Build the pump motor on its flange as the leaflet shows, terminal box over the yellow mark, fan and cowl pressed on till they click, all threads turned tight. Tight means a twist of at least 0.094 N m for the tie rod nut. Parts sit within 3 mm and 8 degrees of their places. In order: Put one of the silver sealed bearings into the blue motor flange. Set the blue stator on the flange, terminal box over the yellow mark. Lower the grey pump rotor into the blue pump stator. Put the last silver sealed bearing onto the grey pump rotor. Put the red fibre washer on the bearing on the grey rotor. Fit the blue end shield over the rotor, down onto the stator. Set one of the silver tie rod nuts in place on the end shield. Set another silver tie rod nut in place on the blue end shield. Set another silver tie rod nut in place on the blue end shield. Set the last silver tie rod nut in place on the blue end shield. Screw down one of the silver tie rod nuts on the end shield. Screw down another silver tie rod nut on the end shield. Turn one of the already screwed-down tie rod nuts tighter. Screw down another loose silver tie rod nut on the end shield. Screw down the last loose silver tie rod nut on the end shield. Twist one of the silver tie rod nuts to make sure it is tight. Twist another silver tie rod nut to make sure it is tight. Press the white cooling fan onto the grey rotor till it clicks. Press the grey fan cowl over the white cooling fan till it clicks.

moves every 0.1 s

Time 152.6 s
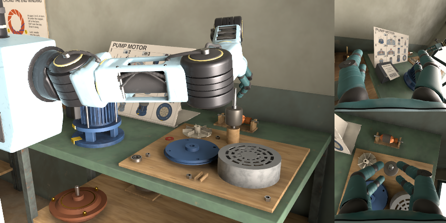C518 R547569509519583553594500467026t519479631i519521631m481521631r481479631e515536408 L370551583593507535535469412112t519566631i519434631m481434631r481566631e326603512

R499518498
R499511499
R499504499
hold
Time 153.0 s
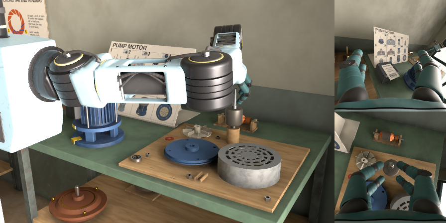C518 R547574509519583553594500467026t519479631i519521631m481521631r481479631e515537407 L370551583593507535535469412112t519566631i519434631m481434631r481566631e326603512

hold
R500499499
R501499498
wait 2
R500500499
hold
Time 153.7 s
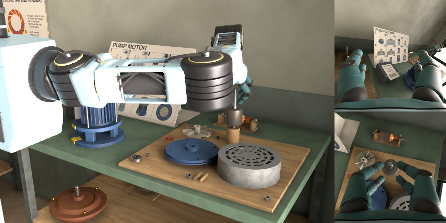C518 R547574509519583553594500467026t519479631i519521631m481521631r481479631e515537407 L370551583593507535535469412112t519566631i519434631m481434631r481566631e326603512

hold
hold
Rt500506500i500495500m500495500r500505500
hold
Rt500506500i500495500m500495500
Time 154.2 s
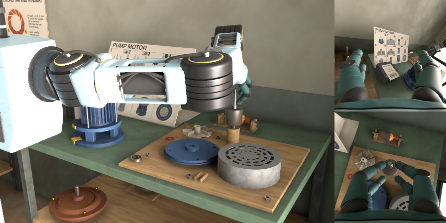C518 R547574509519583553594500467017t519484631i519517631m481517631r481483631e515537407 L370551583593507535535469412112t519566631i519434631m481434631r481566631e326603512

Rt500506500i500495500m500495500r500505500
Rt500506500i500495500m500495500
Rt500506500i500495500m500495500r500504500
Rt500501499i500495500m500495500r500505500
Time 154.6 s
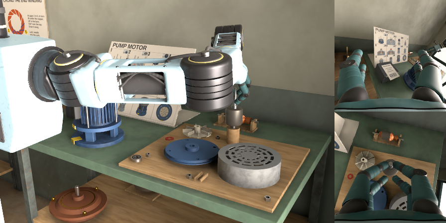C518 R547574509519583553594500467007t519490632i519513631m481511631r481487631e515537407 L369551583593507535535469412112t519566631i519434631m481434631r481566631e326603512

Rt500500499i500500499m500495500
Ri500501500m500495500r500505500
Ri500501500m500495500r500505500
Rr500505500
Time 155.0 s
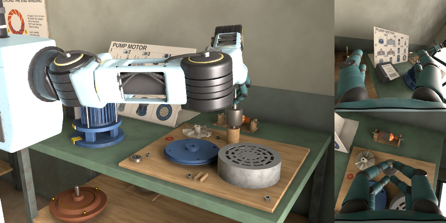C518 R547574509519583553594500467009t519488631i519513631m481507631r481492631e515537407 L370551583593507535535469412112t519566631i519434631m481434631r481566631e326603512

Rt500505498i500492497m500493497r500506497
Rt500516492i500476488m500477486r500522487
Rt500525485i500464475m500465472r500534473
Rt500527482i500461470m500462467r500537469
R499498499t500526483i500462471m500463468r500536470
